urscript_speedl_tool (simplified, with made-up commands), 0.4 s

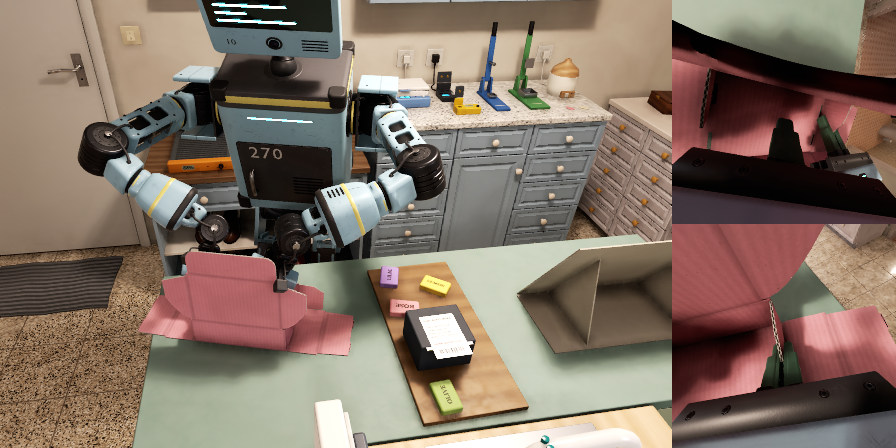R -297 850 823, -9 74 -66, -99 0 13, 2. L -172 804 810, -44 88 -16, -90 -42 12, 0. Base. Camera 870, 1 57 82, 100 -2 0

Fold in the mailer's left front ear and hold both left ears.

right: speedl(in_tool([0.000, 0.000, 0.000, 0.00, 0.00, 0.00]), a=5)
right: rq_move(247)
left: speedl(in_tool([-0.035, -0.097, -0.122, 0.53, -0.09, 0.11]), a=5)
left: rq_move(255)
set_base([0.000, 0.000, 0.000])
